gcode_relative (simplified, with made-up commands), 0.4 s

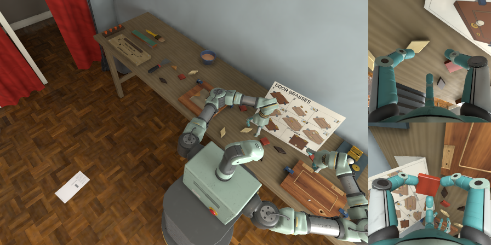R 559 -267 942, 47 19 -86, -79 53 -32, 48, tips 0 -33 136, 28 15 133, -27 15 133. L 520 81 882, -1 1 -100, 92 -40 -1, 70, tips 0 43 146, 37 -22 146, -38 -22 145. Base. Camera -336 -91 1995, 42 38 -83, 71 -70 4

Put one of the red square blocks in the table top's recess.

T1 G91 G1 X-12.3 Y-41.1 Z3.3 A3.2 B-13.5 C1.6 S33.0
T2 G91 G1 X2.4 Y-64.6 Z-21.2 A-0.1 B-0.2 C-10.4 S70.1
